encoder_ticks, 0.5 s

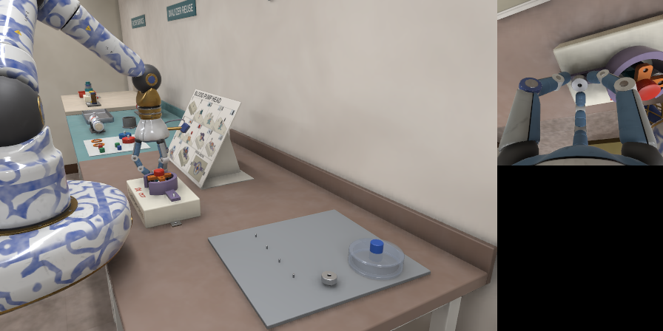R joints -87 47 -51 111 51 48 142, 353 324 75, 0 0 -100, -70 -71 0, 32, tips 0 -25 146, 21 9 146, -21 13 146. Torso joints 574. Base. Camera 135 -679 411, 43 85 -31, 89 -46 -2
1061,2586,1466,3306,2624,2592,3662,32,0,-25,146,21,9,146,-21,13,146,574,0,0,2048

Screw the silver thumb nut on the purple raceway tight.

1130,2534,1569,3306,2523,2539,3269,36,0,-25,146,23,15,147,-22,13,147,574,0,0,2048
